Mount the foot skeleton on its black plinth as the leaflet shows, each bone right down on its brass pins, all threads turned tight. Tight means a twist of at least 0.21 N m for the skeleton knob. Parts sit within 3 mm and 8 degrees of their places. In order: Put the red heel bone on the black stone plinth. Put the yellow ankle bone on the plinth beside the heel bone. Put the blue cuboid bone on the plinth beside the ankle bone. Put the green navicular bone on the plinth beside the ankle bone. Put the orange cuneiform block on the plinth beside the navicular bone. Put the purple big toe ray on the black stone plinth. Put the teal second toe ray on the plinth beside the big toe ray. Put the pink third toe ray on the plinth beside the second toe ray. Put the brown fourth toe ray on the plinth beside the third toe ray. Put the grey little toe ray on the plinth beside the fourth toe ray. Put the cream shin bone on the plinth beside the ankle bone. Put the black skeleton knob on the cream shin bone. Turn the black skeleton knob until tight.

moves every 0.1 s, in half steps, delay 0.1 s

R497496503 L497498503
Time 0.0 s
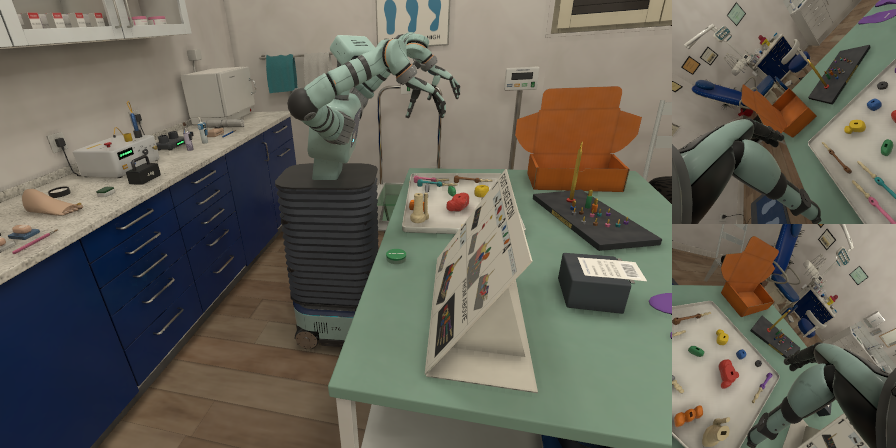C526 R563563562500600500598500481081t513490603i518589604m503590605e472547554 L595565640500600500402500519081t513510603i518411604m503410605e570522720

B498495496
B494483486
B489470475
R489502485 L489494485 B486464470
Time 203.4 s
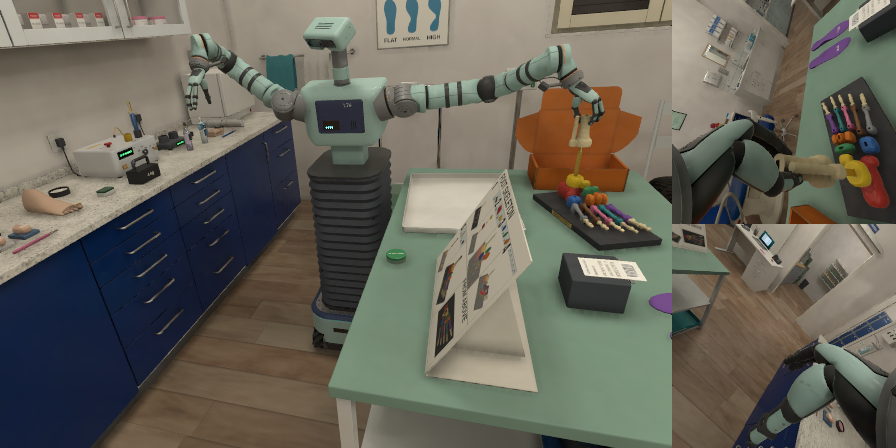C526 R383549607500600500473500404081t513490603i518589604m503590605e388523701 L682576558519597515440499580020t512478604i516445605m503445605e635560633

L499516504
L499528504
L499540504
L500552502
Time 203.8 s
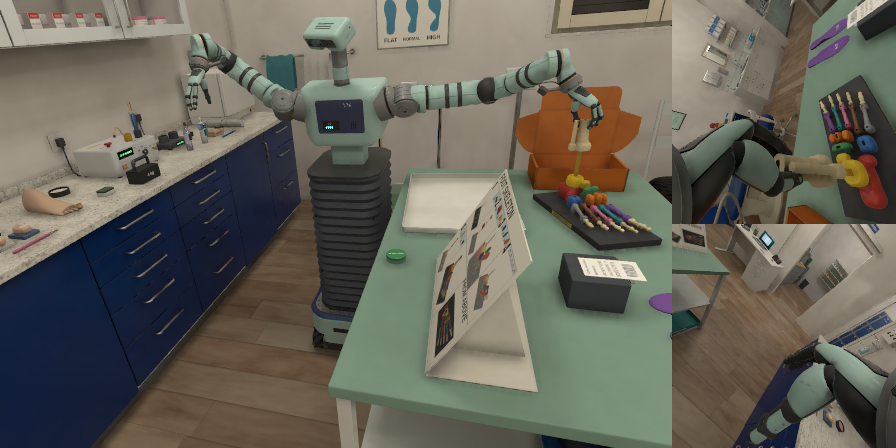C526 R383549607500600500473500404081t513490603i518589604m503590605e388523701 L682582558519597515440499580020t513478604i516445605m503445605e635563635

L500558502
L497554503
L497546503
L499534504500500502500
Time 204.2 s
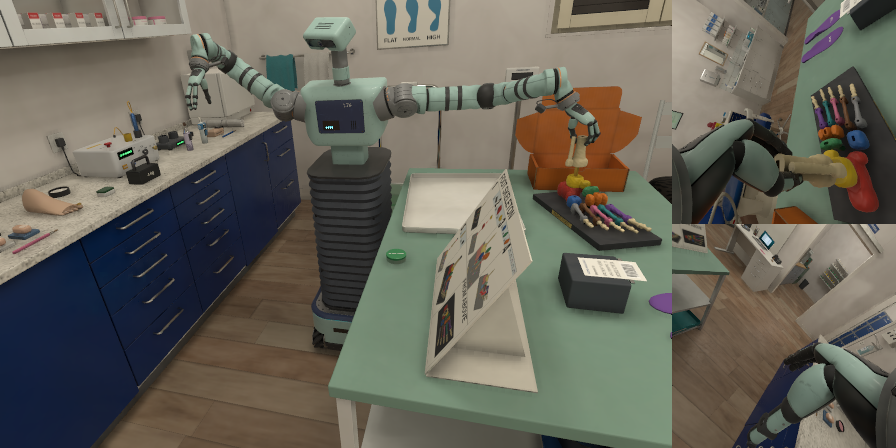C526 R383549607500600500473500404081t513490603i518589604m503590605e388523701 L682594558519597515440499580020t513478604i516445605m503445605e636567637

L499524504
L499514504
L499504504
hold
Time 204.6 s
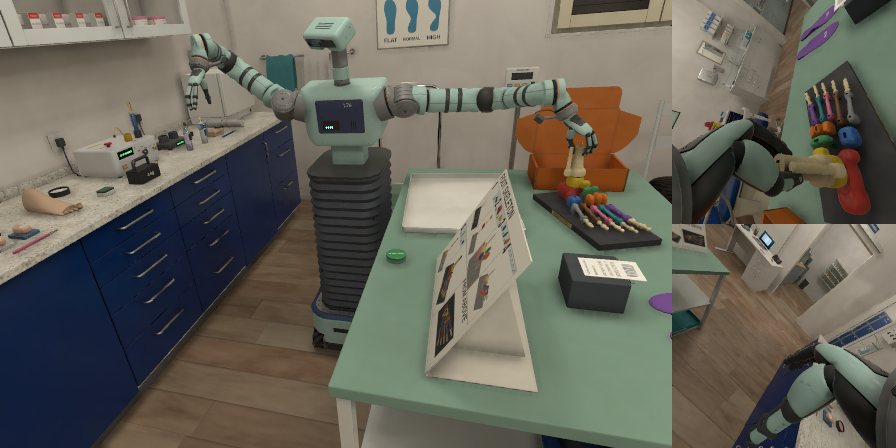C526 R383549607500600500473500404081t513490603i518589604m503590605e388523701 L682601558518597515440499580020t513478604i516445605m502445605e636570638

hold
L499496504t500479493i501513495m501507497
Lt500493498i501505499m500503499
Lt500501500i500499500m500499500
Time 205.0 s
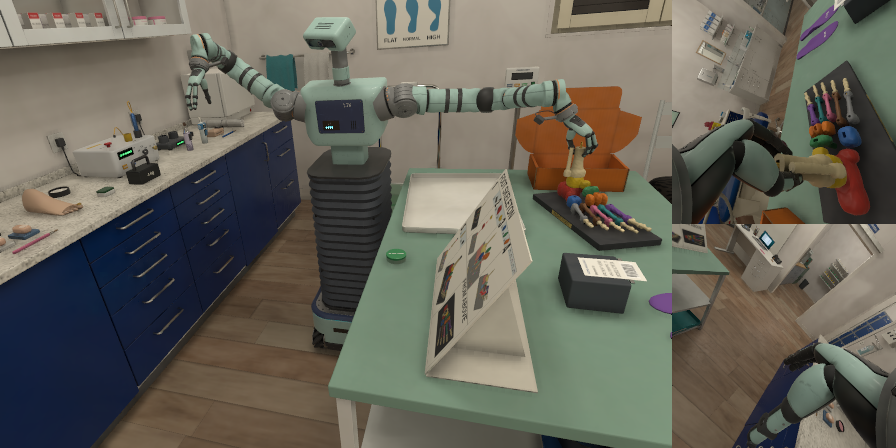C526 R383549607500600500473500404081t513490603i518589604m503590605e388523701 L682601558518597515440499580020t512478604i517445605m503444605e636570638

Lt500501500i499499500m500499500
Lt500502500i499498500m500498500
Lt500502500i499498500m500498500
Lt500505500i499495500m500495500
Lt500504500i500495500m501496500
L498496502t500502500i501497500
